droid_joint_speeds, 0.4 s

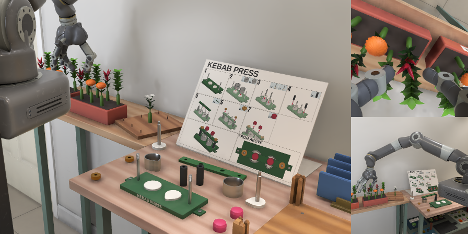R joints -15 63 29 61 -57 60 -61, 748 361 189, 26 3 -97, -9 100 0, 42, tips 0 -35 176, 30 96 176, 0 30 178, -30 96 175. Torso joints 934. Camera -544 -671 583, 85 41 -34, 44 -90 1

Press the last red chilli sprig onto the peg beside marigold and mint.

[0.12, -0.25, 0.05, 0.28, -0.02, 0.04, 0.16, 0.51, 0.000, -0.037, 0.000, 0.000, 0.041, -0.031, 0.000, 0.037, 0.000, 0.000, 0.051, -0.034, 0.003]
